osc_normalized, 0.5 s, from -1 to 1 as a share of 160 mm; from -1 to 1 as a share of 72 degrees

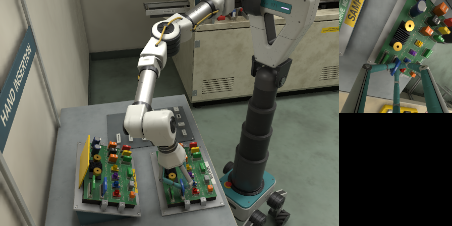R 581 80 65, -22 10 -97, -83 51 23, 1, tips 0 -6 197, 4 7 195, -4 7 195. Base. Camera 1062 547 892, -53 -58 -61, -74 68 -1

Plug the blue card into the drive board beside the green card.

[0.001, 0.005, -0.051, 0.000, 0.000, 0.000, 0.76, 0.000, 0.000, 0.000, 0.000, 0.000, 0.000, 0.000, 0.000, 0.000, 0.000, 0.000, 0.000]
